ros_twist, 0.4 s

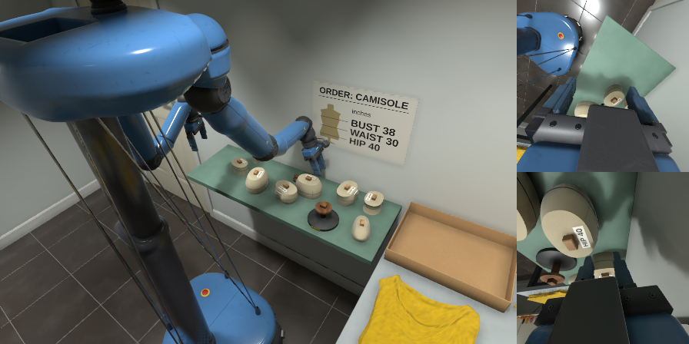R 601 -258 912, 1 -37 -93, 100 1 0, 37. L 406 280 1010, 4 -2 -100, 95 32 3, 94. Base. Camera -399 -753 1778, 60 51 -61, 59 -80 -10

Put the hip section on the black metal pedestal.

right_twist: {linear: {x: -0.092, y: 0.061, z: -0.031}, angular: {x: 0.00, y: 0.00, z: -0.02}}
right_gripper: {position: 0.037}
left_twist: {linear: {x: 0.000, y: 0.000, z: 0.000}, angular: {x: 0.00, y: 0.00, z: 0.00}}
left_gripper: {position: 0.094}
cmd_vel: {linear: {x: 0.000, y: 0.000}, angular: {z: 0.000}}
